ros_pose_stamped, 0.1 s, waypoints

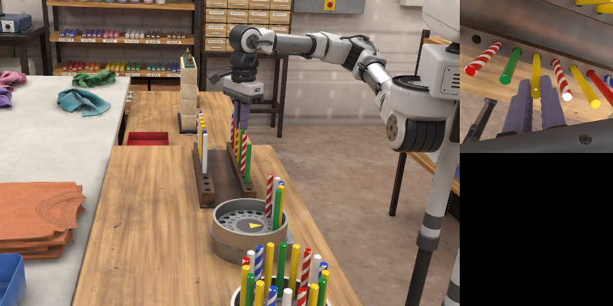R 654 -118 144, 0 0 -100, 75 -66 0, 11. Base. Camera 463 1104 555, 16 -91 -37, -98 -19 4
pose: {position: {x: 0.6535, y: -0.1181, z: 0.1436}, orientation: {x: 0.911, y: 0.413, z: -0.003, w: 0.001}}
gripper: {position: 0.0105}
base: {forward: 0.0000, left: 0.0000, turn_left: 0.000}

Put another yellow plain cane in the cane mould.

pose: {position: {x: 0.6538, y: -0.1173, z: 0.1656}, orientation: {x: 0.911, y: 0.413, z: -0.003, w: 0.002}}
gripper: {position: 0.0004}
base: {forward: -0.0001, left: 0.0005, turn_left: 0.000}
